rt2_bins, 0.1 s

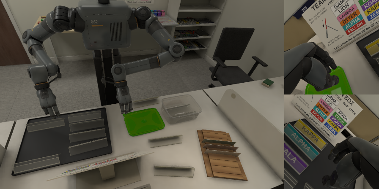R 386 -339 156, 0 2 -100, 99 16 1, 42, tips 17 18 123, 26 76 125, 6 76 125, -13 41 67. L 453 12 154, 0 0 -100, -99 -13 0, 15, tips 17 -31 123, 25 -63 124, 6 -62 124, -14 -63 121. Base. Camera 1028 -97 814, -69 26 -68, 29 95 7

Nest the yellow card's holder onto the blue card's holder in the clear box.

0 128 128 128 128 128 128 144 128 128 128 128 128 128 128 128 128 128 128 128 128 128 128 128 128 128 215 128 128 128 128 128 128 128 128 128 128 128 128 128 128 122
